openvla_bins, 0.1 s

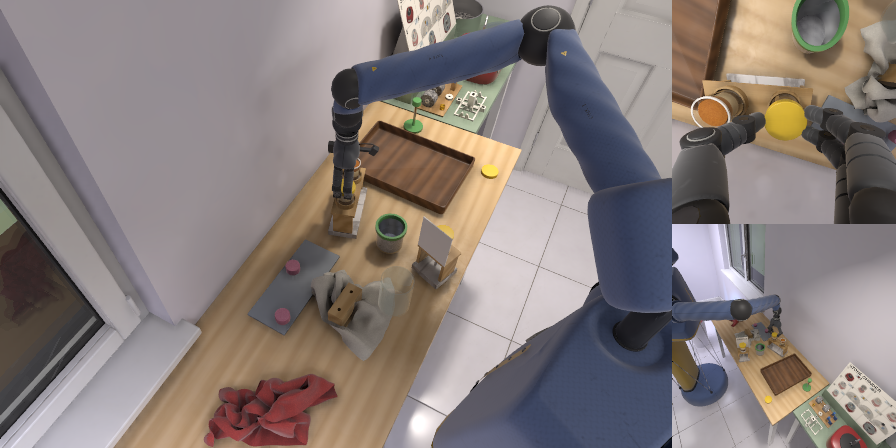R 29 -116 1486, 0 61 79, -19 77 -60, 48, tips 0 -36 176, 15 35 177, -15 35 177. Base. Camera 1294, 0 -61 -79

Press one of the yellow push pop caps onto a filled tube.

128 128 128 128 128 128 54 128 128 128 128 127 128 128 127 128 128 128 128
